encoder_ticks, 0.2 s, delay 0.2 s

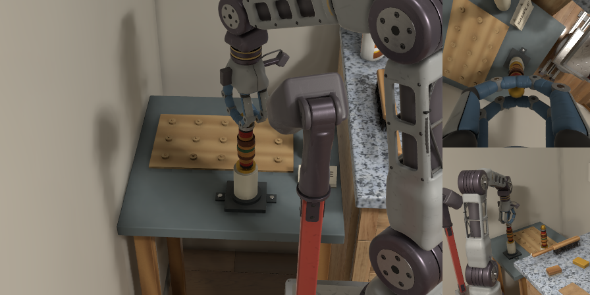R joints -46 5 111 0 64 -165, 615 309 213, 0 0 -100, -86 -51 -1, 0, tips 18 -5 129, 18 5 129, -18 5 130, -18 -5 129. Torso joints 299. Camera -563 249 1118, 77 7 -64, 8 -100 -2
1528,2103,3314,2047,2772,168,0,18,-5,129,18,5,129,-18,5,130,-18,-5,129,299

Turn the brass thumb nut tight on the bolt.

1528,2105,3317,2046,2767,361,0,18,12,116,18,-20,107,-18,-21,107,-18,21,107,299
